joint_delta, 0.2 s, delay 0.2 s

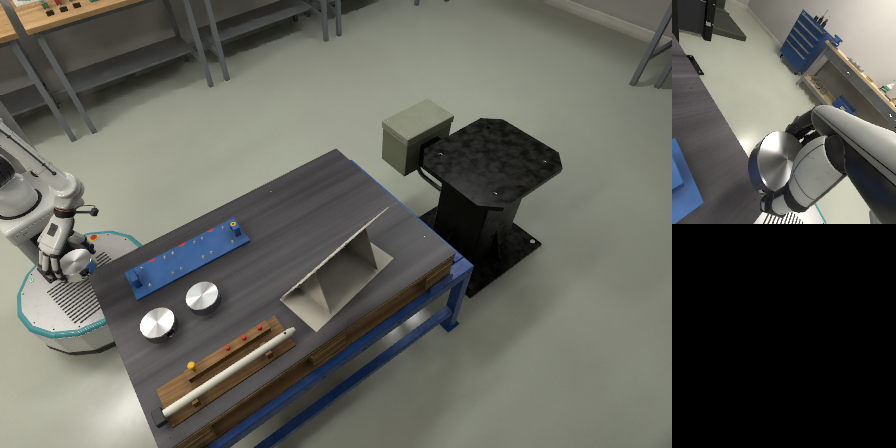R joints -19 12 130 -65 64 114, 479 1 294, 0 0 -100, 20 -98 0, 111, tips 21 2 177, 30 134 178, 6 134 178, -18 130 173, -38 131 154. Torso joints 439. Base. Camera 1827 -61 1543, -45 47 -76, 76 64 -5

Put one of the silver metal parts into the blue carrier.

R500496500501503495485t502526500i499484501m501490500r500500500l500502500 B520418616
